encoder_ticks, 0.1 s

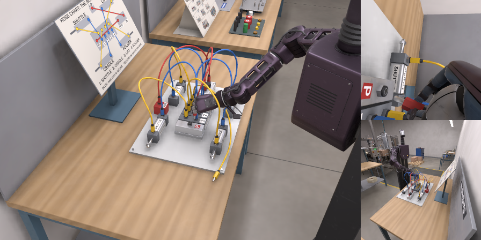R joints 69 27 -120 90 -29 -34 62, 549 -10 982, 73 -7 -68, 21 97 13, 2, tips 14 29 104, 13 49 105, 6 38 53, -9 36 47, -18 35 43. Torso joints 872. Base. Camera -232 754 1839, 58 -51 -64, -66 -75 -1
2832,2360,687,3070,1721,1662,2754,2,14,29,104,13,49,105,6,38,53,-9,36,47,-18,35,43,872,0,0,2048

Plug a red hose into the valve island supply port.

2811,2338,708,3016,1702,1687,2766,0,16,59,89,20,18,88,6,38,53,-9,35,47,-18,34,44,872,0,0,2048
